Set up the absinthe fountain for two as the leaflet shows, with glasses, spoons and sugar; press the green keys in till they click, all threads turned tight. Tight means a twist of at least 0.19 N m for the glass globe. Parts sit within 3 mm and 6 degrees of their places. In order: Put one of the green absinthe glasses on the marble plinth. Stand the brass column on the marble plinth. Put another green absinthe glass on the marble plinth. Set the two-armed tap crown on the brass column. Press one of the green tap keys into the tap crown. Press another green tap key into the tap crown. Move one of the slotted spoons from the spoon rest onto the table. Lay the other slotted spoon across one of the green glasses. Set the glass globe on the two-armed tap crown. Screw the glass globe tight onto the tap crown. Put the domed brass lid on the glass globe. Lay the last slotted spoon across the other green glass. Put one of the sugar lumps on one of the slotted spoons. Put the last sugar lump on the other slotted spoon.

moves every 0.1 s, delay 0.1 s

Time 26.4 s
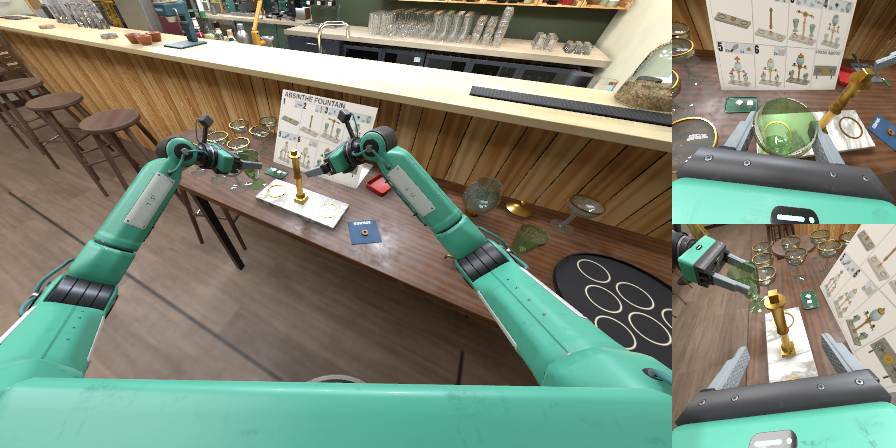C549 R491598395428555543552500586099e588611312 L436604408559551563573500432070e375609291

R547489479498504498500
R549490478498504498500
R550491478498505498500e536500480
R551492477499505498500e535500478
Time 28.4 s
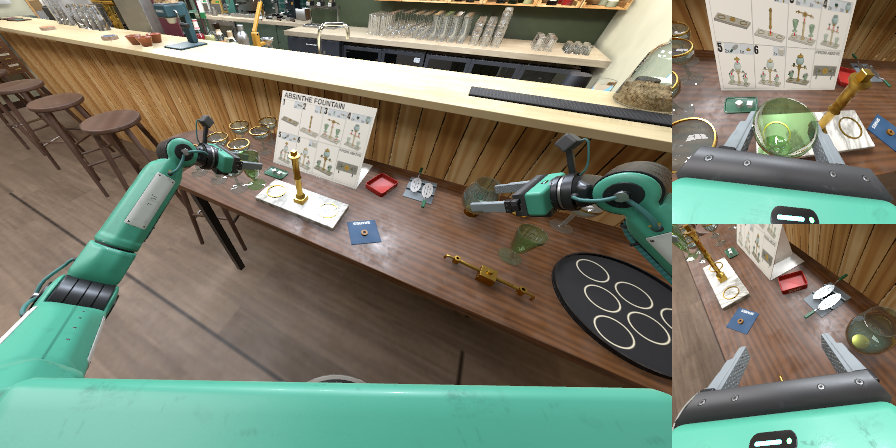C549 R595593350455564563581500558099e658592238 L436604409559551563573500432070e375609292

R549514480499508500500
R547516481500509500500
R547520482500509500500
R546523483500510500500
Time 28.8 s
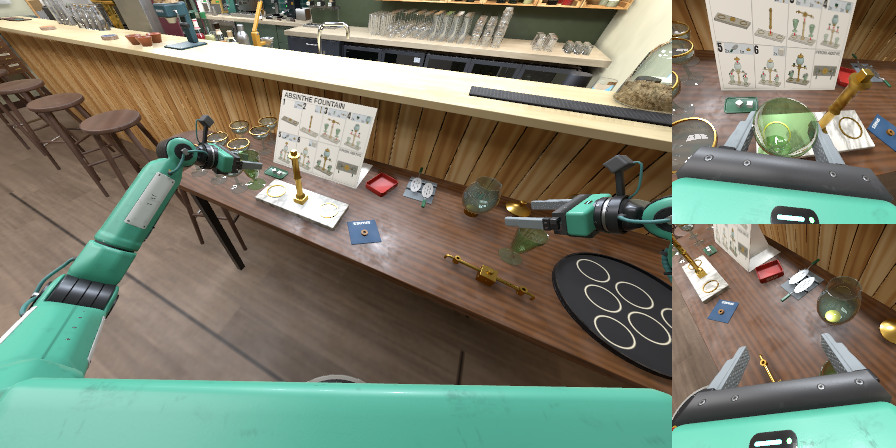C549 R616599342462563567587500549099e652606223 L436604409559551563573500432070e375609292

R544527484500510499500
R540529485500510500500
R532527488500509500500
R523521492501507500500
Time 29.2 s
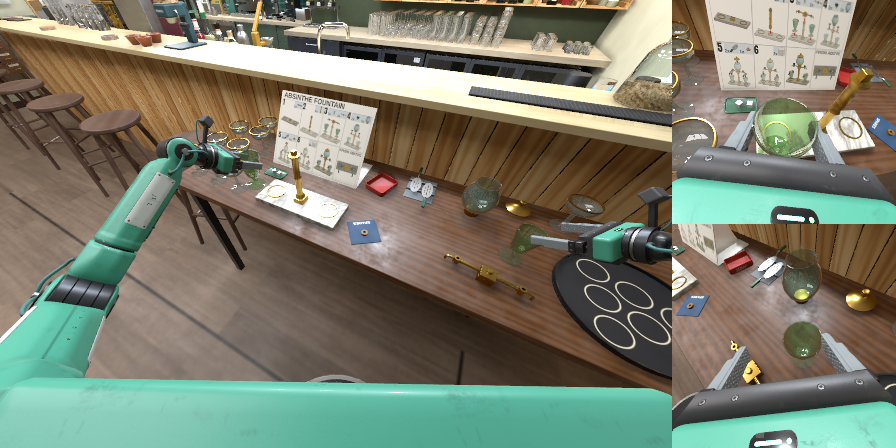C549 R635610335472563573593500536099e643617212 L436604409559551563573500432070e375609292

R511511496500504500500
hold
R499499499
hold
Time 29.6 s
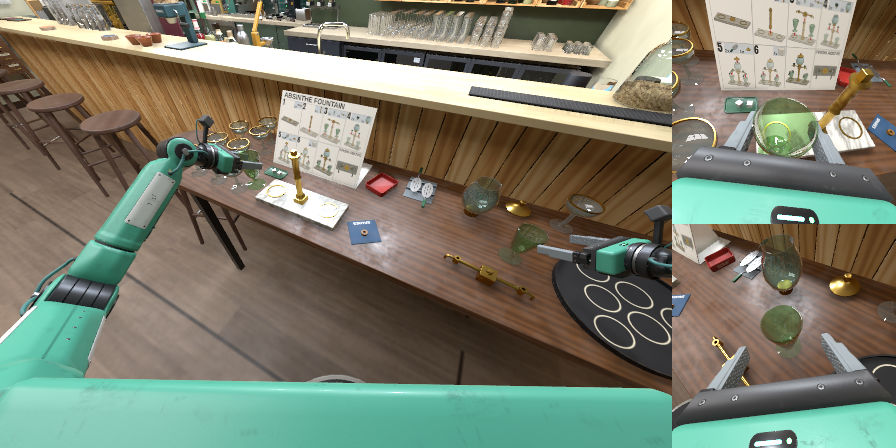C549 R642616333477563574596500529099e640620208 L436604409559551563573500432070e375609292

hold
hold
R499499500
R498499500
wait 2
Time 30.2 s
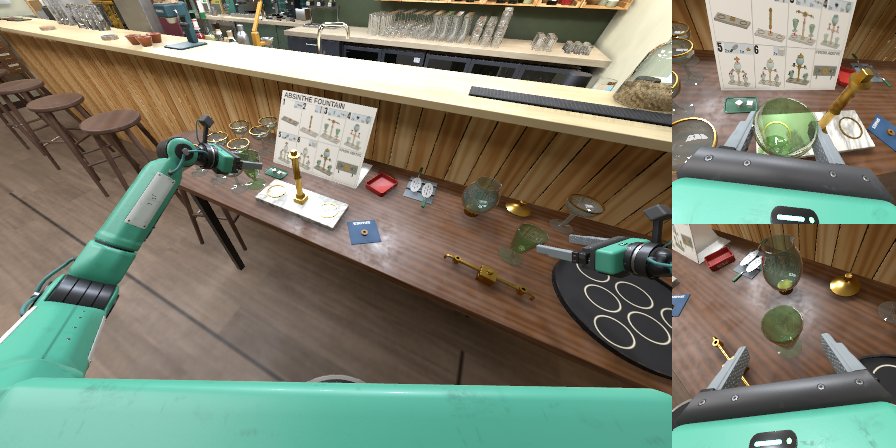C549 R641616333477563574596500529099e640620208 L436604409559551563573500432070e375609292

R498503506
R495508513
R493512518
R493514520
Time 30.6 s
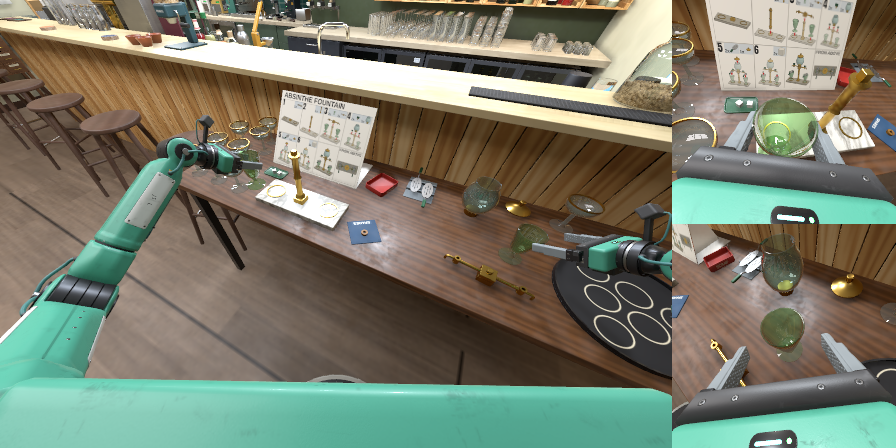C549 R640618336477563574596500529099e641620211 L436604409559551563573500432070e375609292

R494514519
R494513517
R495511513
R496508510
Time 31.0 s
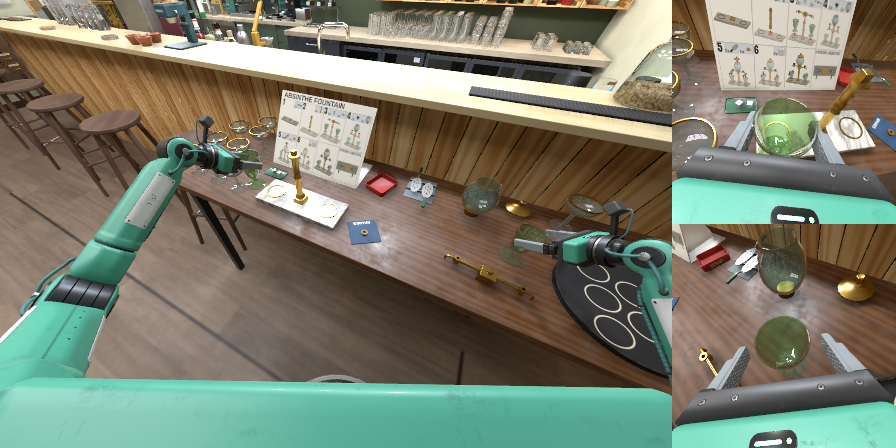C549 R638624345477563574596500529099e642620216 L436604409559551563573500432070e375609292

R498504505
hold
hold
R499499499501500500460
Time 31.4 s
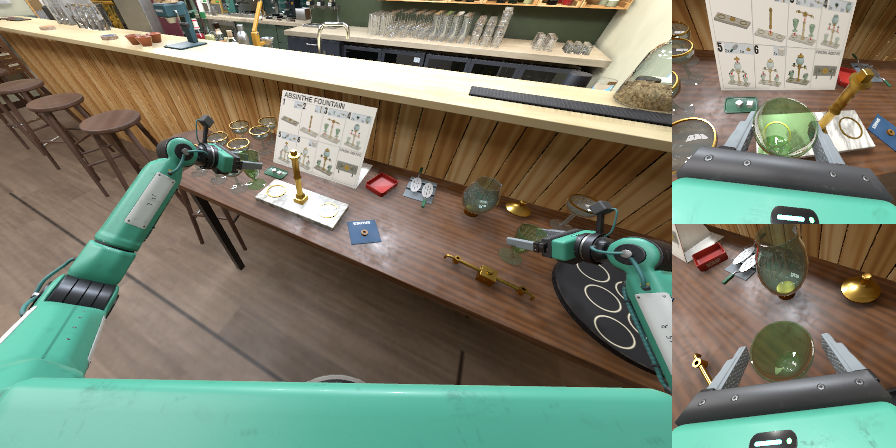C549 R637627348477563574596500529099e642621218 L436604409559551563573500432070e375609292

R499499499501500500460
R500499499500500500460
R500499499500500500460
R500499499500500499490
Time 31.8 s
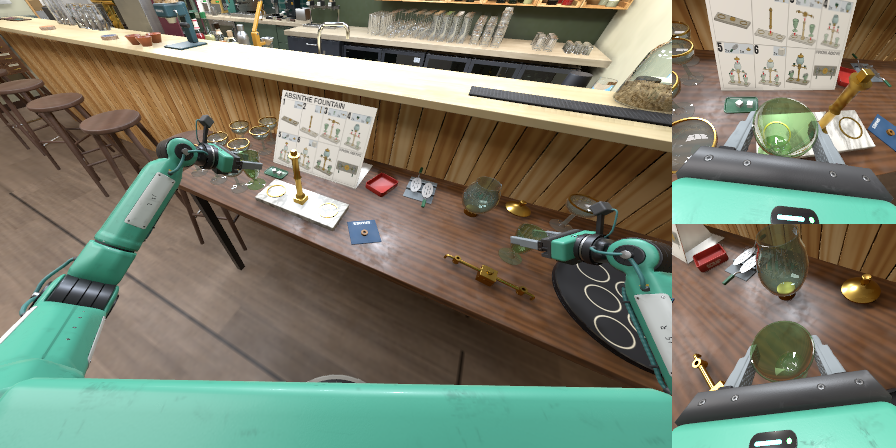C549 R637627348477562575596500529069e642621218 L436604409559551563573500432070e375609292

R500499499500500499490
R500499499500500500490
hold
hold
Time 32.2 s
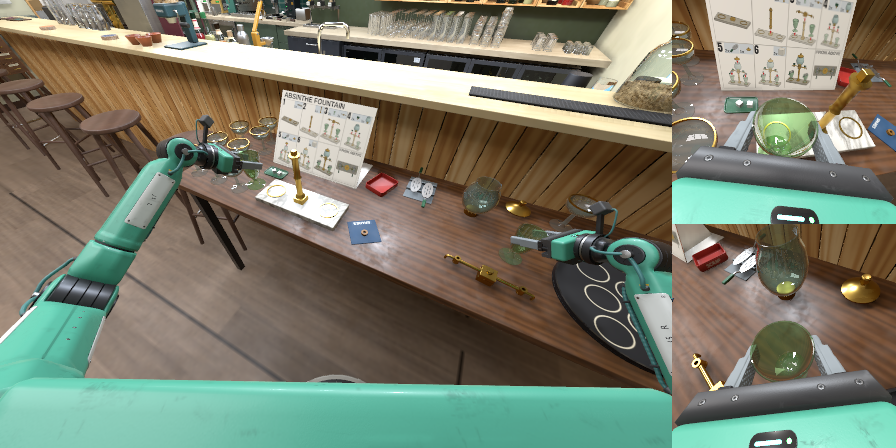C549 R637627348477563575596500529070e642621218 L436604409559551563573500432070e375609292

hold
hold
R498492499
R494485500500499500500
R485481504500497500500
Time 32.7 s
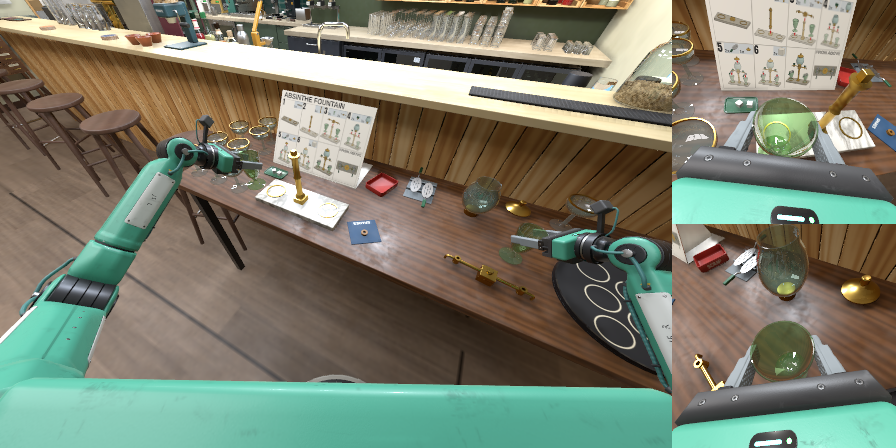C549 R636625348477563574596500529070e642621218 L436604409559551563573500432070e375609292

R475482507500495500500
R464487510500493500500
R456491512501491500500
R451492513501490500500e501500527
